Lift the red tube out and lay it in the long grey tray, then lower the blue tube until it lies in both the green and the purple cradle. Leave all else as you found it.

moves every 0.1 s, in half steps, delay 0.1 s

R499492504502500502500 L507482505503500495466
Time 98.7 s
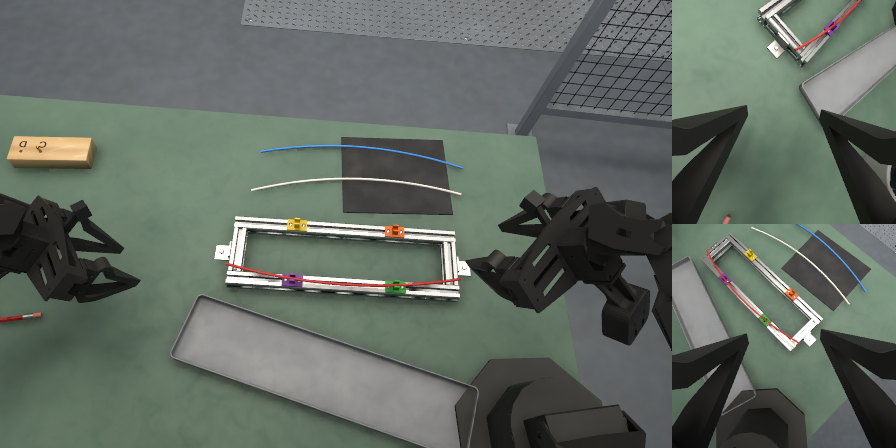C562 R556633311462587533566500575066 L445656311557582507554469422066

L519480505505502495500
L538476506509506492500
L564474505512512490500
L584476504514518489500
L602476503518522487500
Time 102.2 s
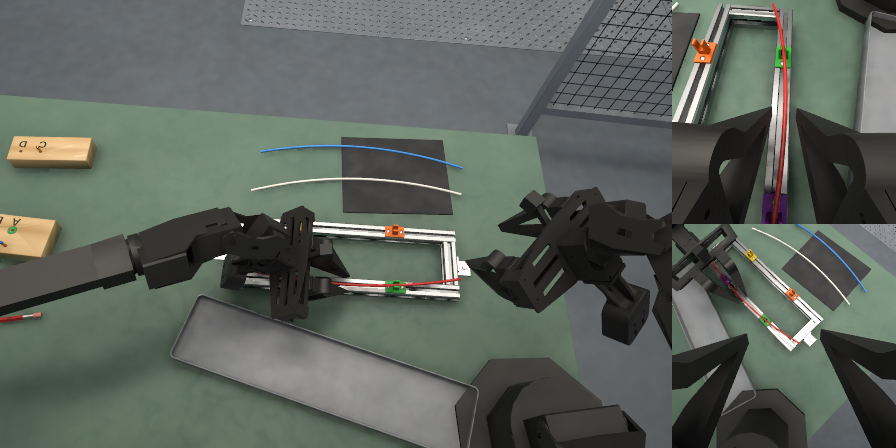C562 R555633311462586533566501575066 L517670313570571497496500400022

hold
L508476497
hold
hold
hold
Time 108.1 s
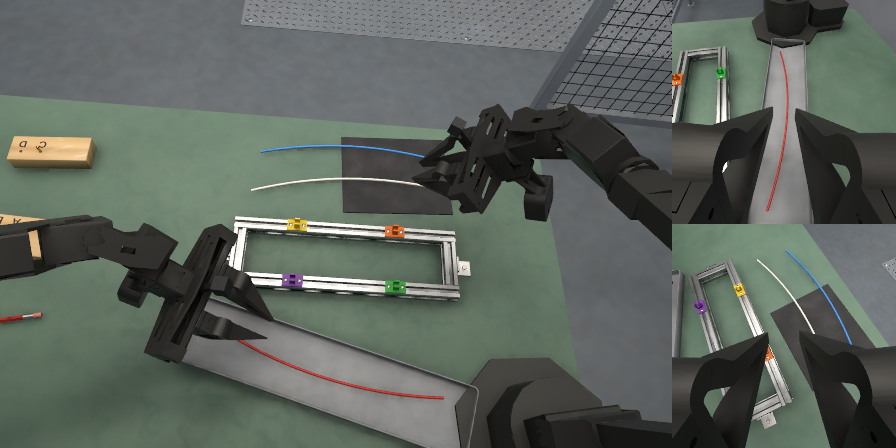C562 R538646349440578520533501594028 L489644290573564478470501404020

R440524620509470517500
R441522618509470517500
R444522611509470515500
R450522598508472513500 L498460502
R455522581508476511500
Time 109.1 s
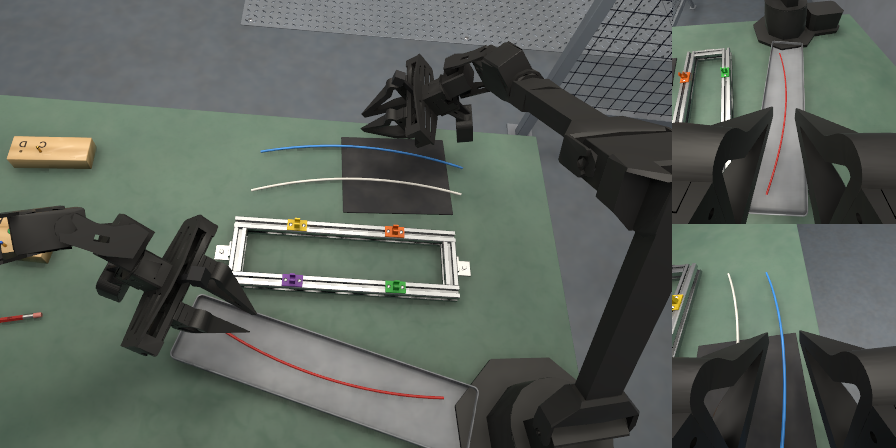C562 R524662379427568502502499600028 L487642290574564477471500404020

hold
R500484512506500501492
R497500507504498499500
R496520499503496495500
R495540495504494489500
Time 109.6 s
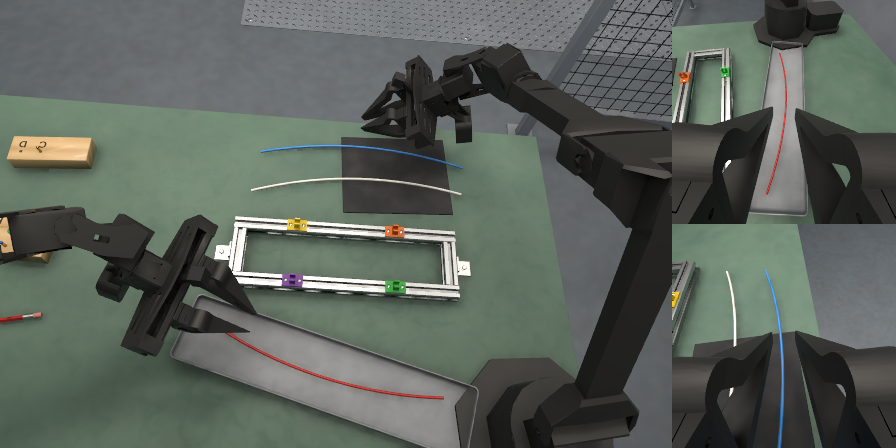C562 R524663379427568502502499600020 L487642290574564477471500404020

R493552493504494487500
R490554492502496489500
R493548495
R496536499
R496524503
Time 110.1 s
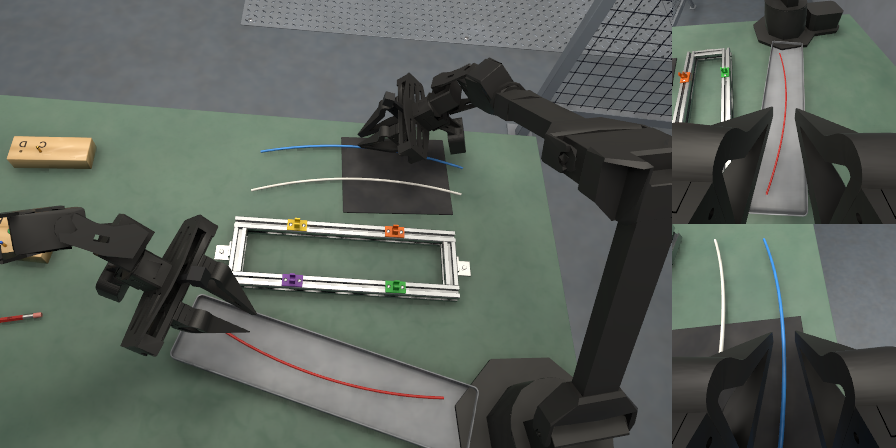C562 R524674378432573501499498600020 L487642290574564477471500404020

R496510503
R496508503502500500480
hold
hold
hold
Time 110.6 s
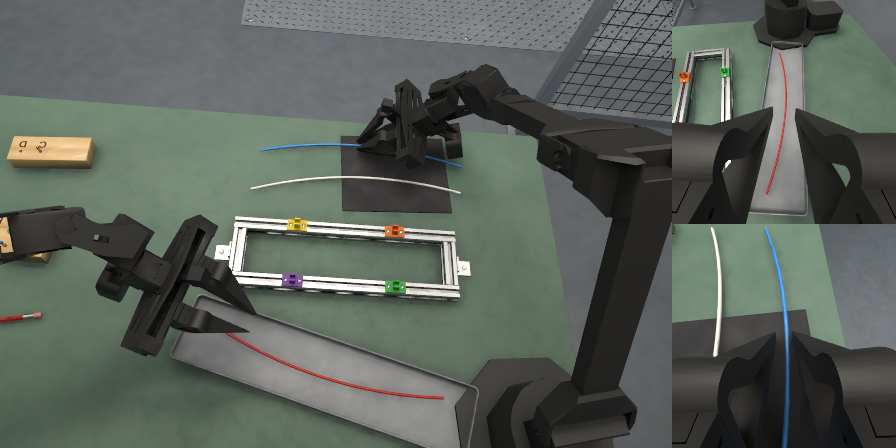C562 R523675378431573500499498600006 L487642290574564477471500404020

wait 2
R503504504
R501482508504502499500
R504458511506502499500
R506434513508502501500
R509410517509502503500
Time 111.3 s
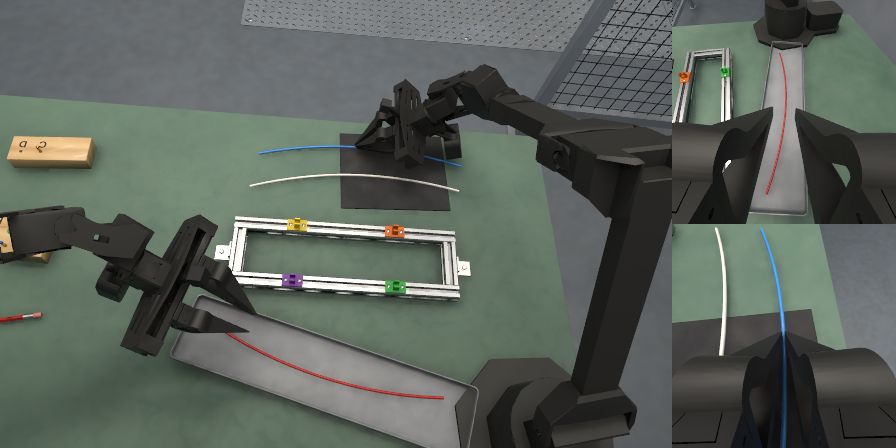C562 R523675377432573500499499600002 L487642290574564477471500404020

R507388519510504508500
R506382521510504512500
R503388520510502512500
R501400516510502510500
R498418514512502508500
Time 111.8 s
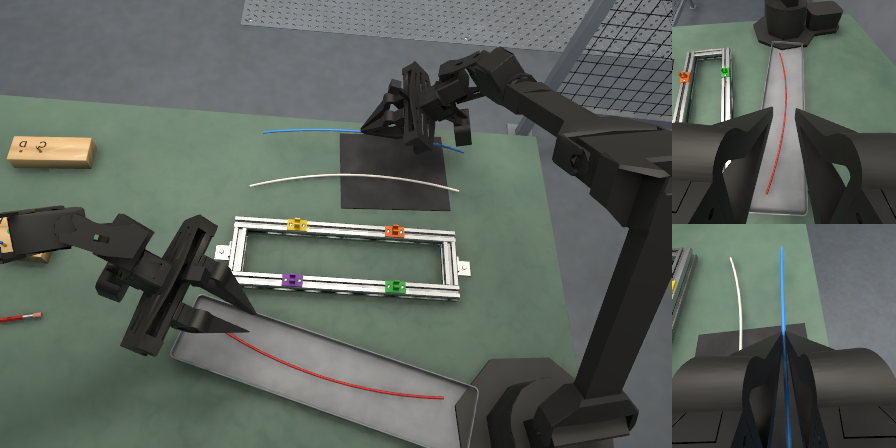C562 R525663378429570501500499600002 L487642290574564477471500404020

R498436513511502506500
hold
hold
hold
hold
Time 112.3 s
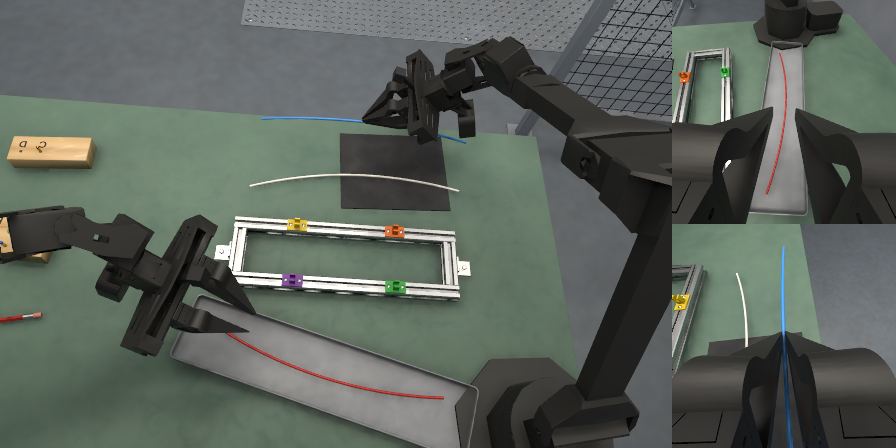C562 R524659378428569501500498600002 L487642290574564477471500404020

hold
hold
hold
R495458493509500503500
R491454469
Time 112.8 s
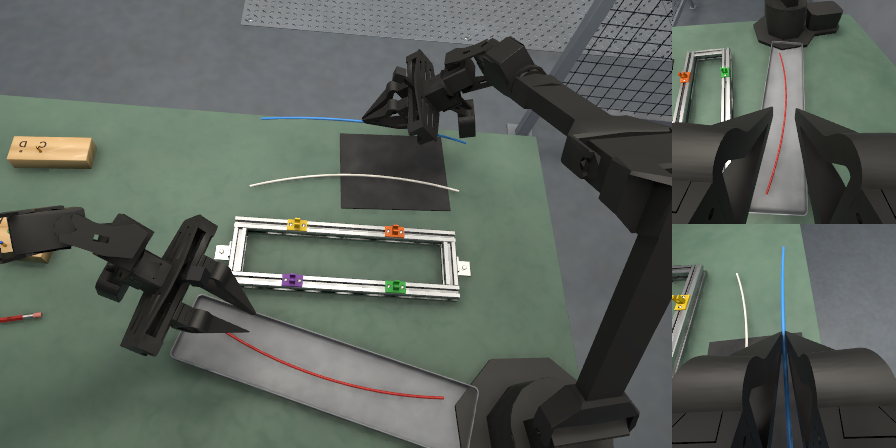C562 R524659378428569501500498600002 L487642290574564477471500404020

R486448442508498501500
R480444420
R475446401506496501500
R476454386506498501500
R479466378506498499500
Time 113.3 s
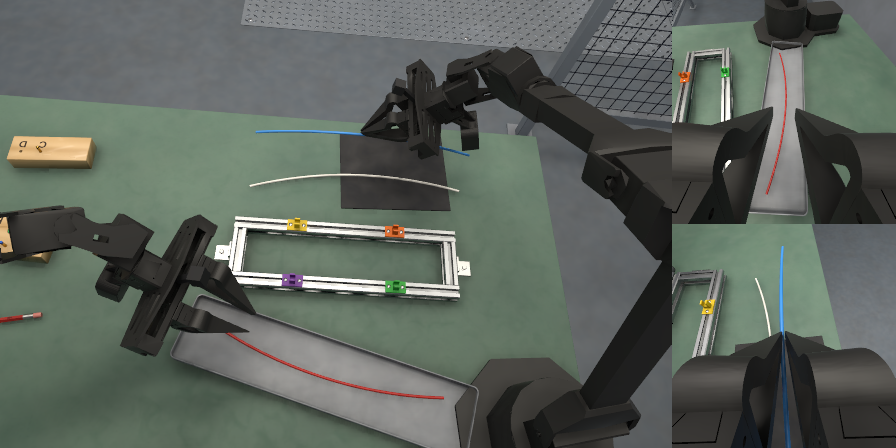C562 R522654364429570501499498600002 L487642290574564477471500404020

R480476376
R480482374504500499500
R480486372502502500500
R480486372502502500500
R482486375
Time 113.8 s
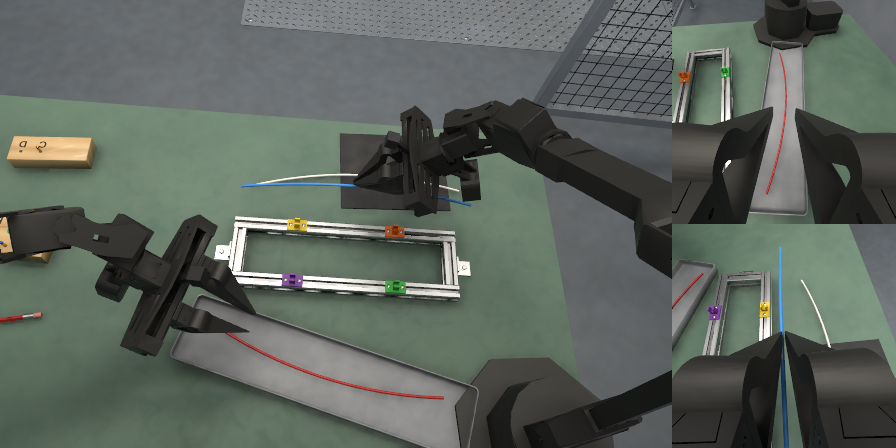C562 R519653342430571501499498600002 L487642290574564477471500404020

R484490385
R487496401502500502500
R488506421
R491516439502500502500
R493522461502500502500
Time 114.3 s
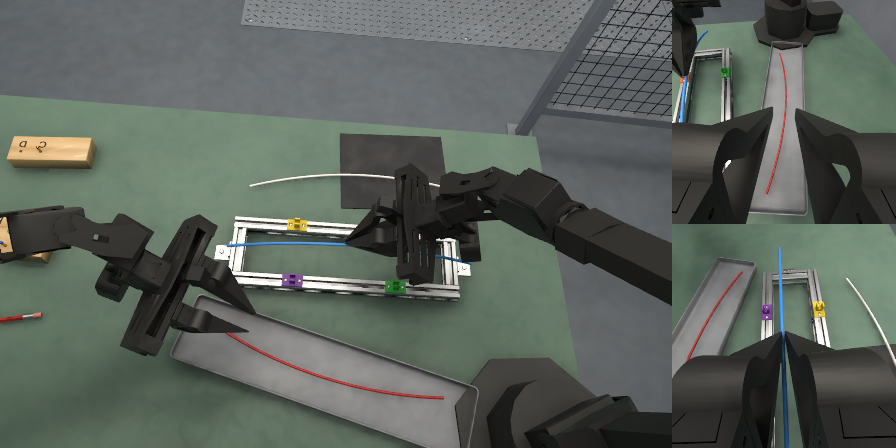C562 R517654320431572500499498600002 L487642290574564477471500404020

R496524476502500500500
R496516489
hold
hold
hold
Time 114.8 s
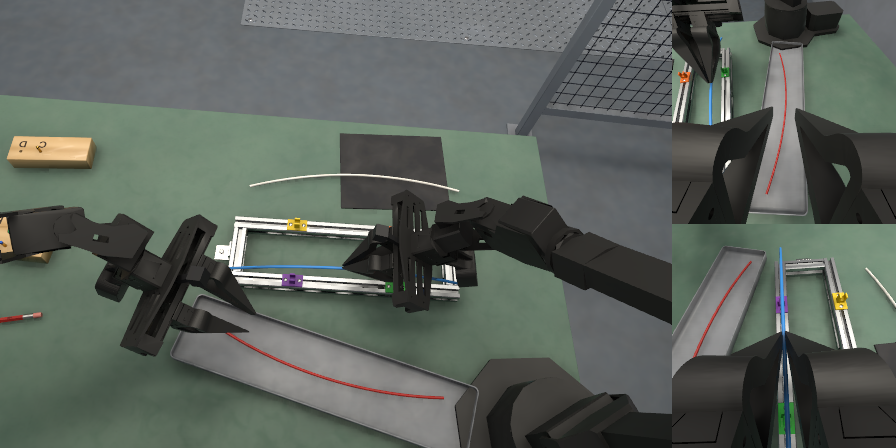C562 R516659314431573501499498600002 L487642290574564477471500404020

R498500498
R498508500501500504500
R500518502
R501526504499502504500
R501528504
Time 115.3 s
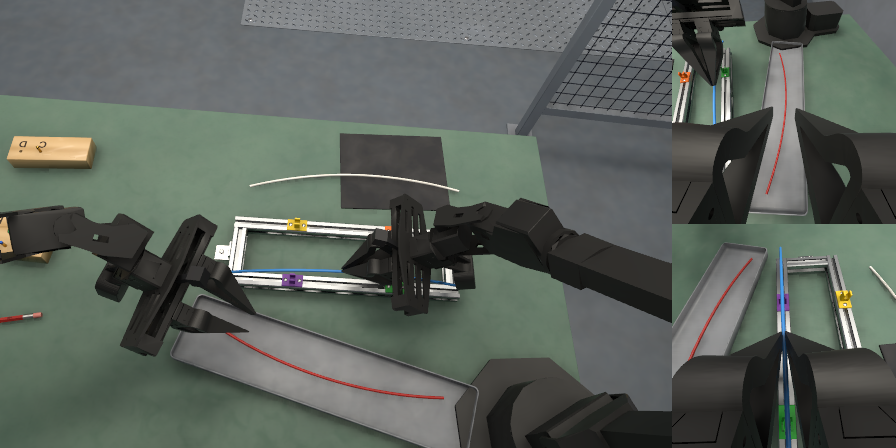C562 R516661314431572500498498600002 L487642290574564477471500404020

R500528498498502502500
R499526492500500502500
R496524490
R497520492
R495514495
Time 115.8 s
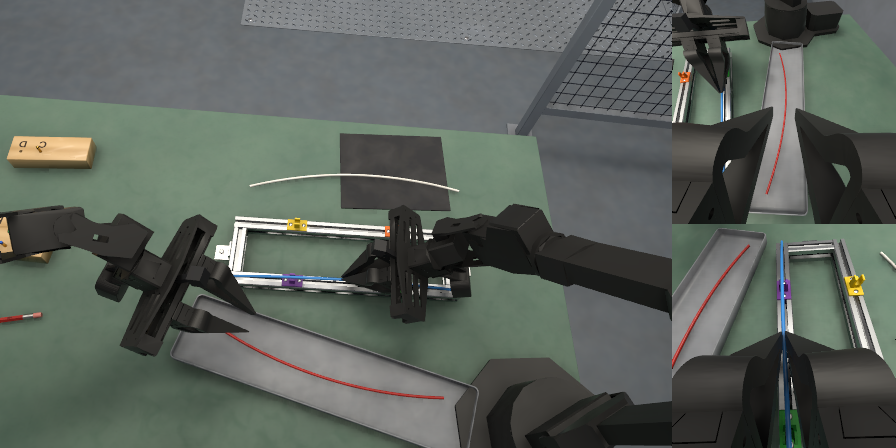C562 R516667313430571500498498600002 L487642290574564477471500404020

R495510497
hold
hold
hold
R498498498
R498498498500498502516
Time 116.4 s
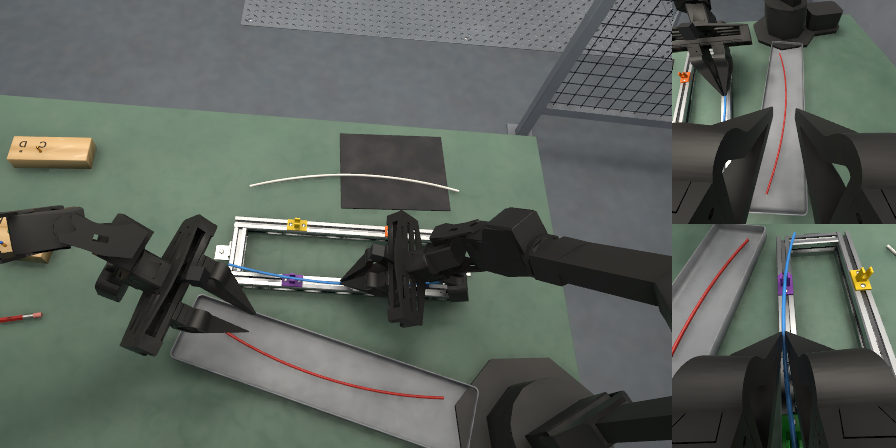C562 R516669313430571500499498600002 L487642290574564477471500404020

hold
R498494498
R497478505502500502500
R496458511505500503532
R495432517507502505500
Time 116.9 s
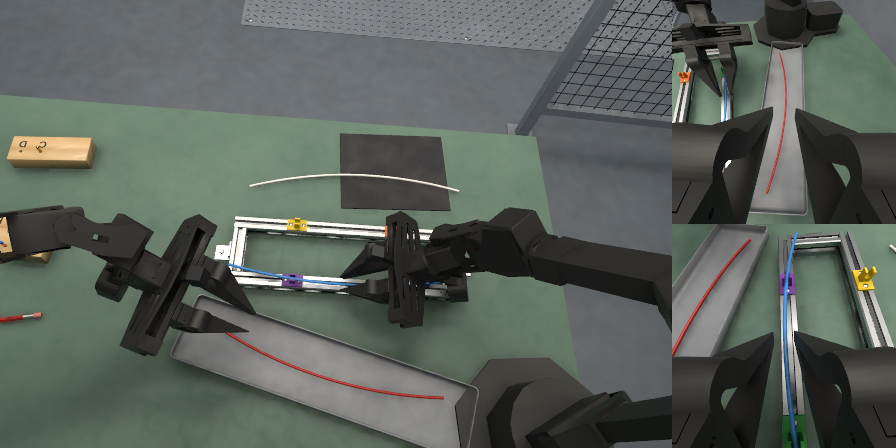C562 R516669312430571499498499600018 L487642290574564477471500404020

R498414521508502509500
R507400517508502511500
R517392513507500515500
R522392510507500515500
R526400508507500515500
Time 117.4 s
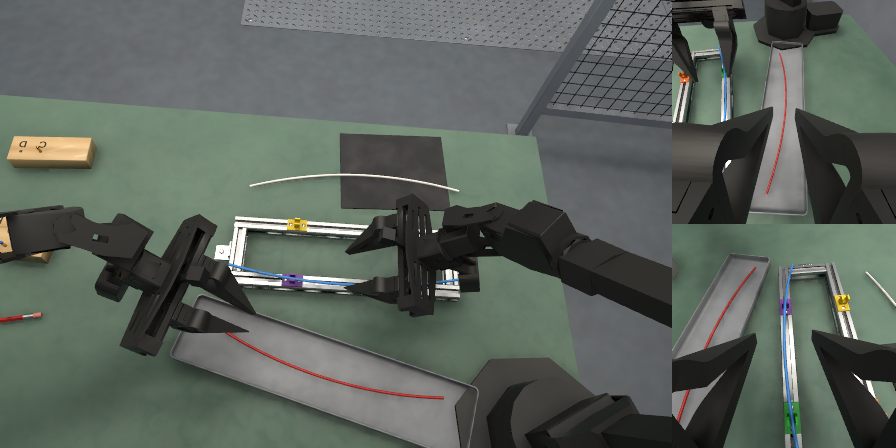C562 R517656313427569500499499600050 L487642290574564477471500404020

R524416508506500511500
R517432507506500509500
R510452508
R503466508
hold
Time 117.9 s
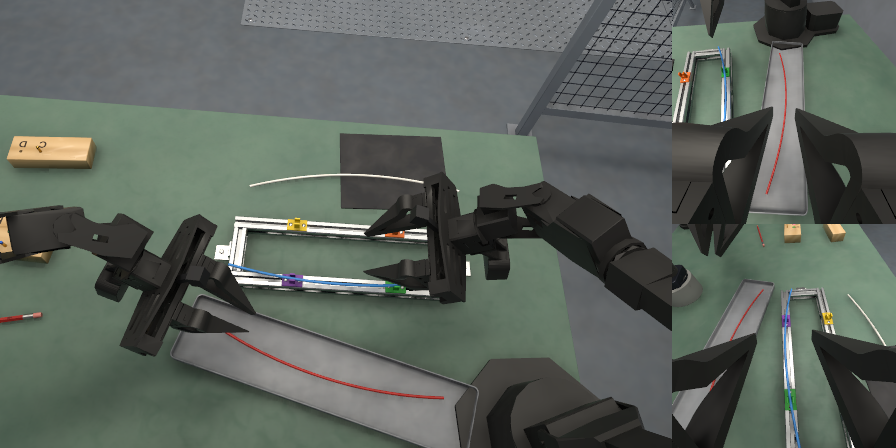C562 R522643313423564500499498600050 L486642290574564477471500404020

hold
hold
hold
hold
hold
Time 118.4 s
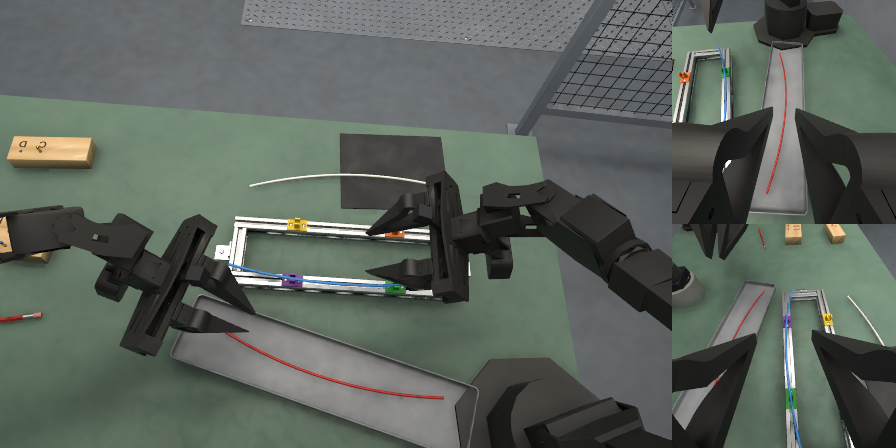C562 R522642312423564500499498600050 L486642290574564477471500404020

hold
hold
hold
hold
hold
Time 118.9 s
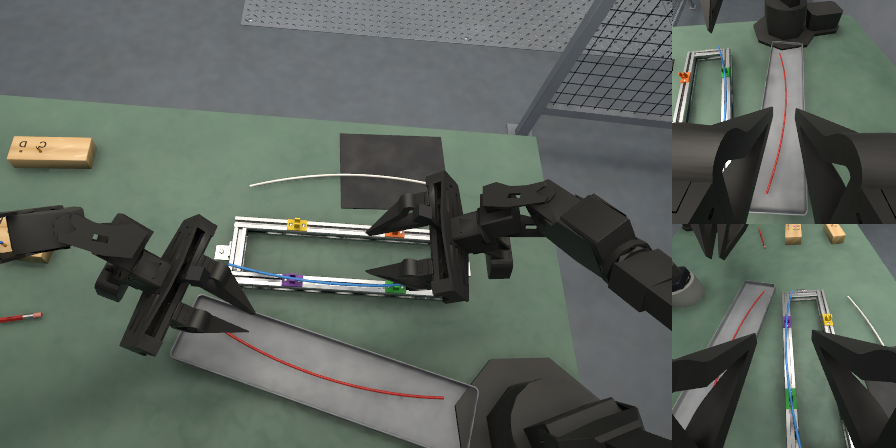C562 R522642312423564500499498600050 L486642290574564477471500404020

done
